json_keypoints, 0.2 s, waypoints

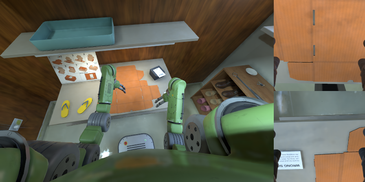R 362 -282 96, 0 0 -100, 0 100 0, 126, tips 18 -74 147, 18 74 147, -18 74 147, -18 -74 147. L 528 109 96, 0 0 -100, 0 -100 0, 126, tips 18 74 147, 18 -74 147, -18 -74 147, -18 74 147. Base. Camera 99 -10 783, 51 -7 -86, -14 -99 0
{"right": {"points": [362.0, -282.1, 216.1, 361.8, -355.1, 96.1, 361.8, -209.0, 96.2], "thumb": [18.4, -73.8, 146.7], "index": [18.4, 73.7, 146.7], "middle": [-18.4, 73.7, 146.7], "ring": [-18.4, -73.7, 146.7]}, "left": {"points": [528.6, 108.6, 216.1, 528.4, 35.6, 96.0, 528.4, 181.7, 96.1], "thumb": [18.4, 74.0, 146.6], "index": [18.4, -74.1, 146.5], "middle": [-18.4, -74.1, 146.5], "ring": [-18.4, 74.1, 146.5]}, "base": [0.0, 0.0, 0.000]}

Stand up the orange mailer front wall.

{"right": {"points": [404.4, -273.6, 212.6, 426.8, -343.0, 92.5, 381.6, -204.0, 92.7]}, "left": {"points": [533.6, 137.7, 212.7, 555.9, 68.3, 92.6, 510.7, 207.3, 92.8]}, "base": [-0.1, -0.1, 0.000]}
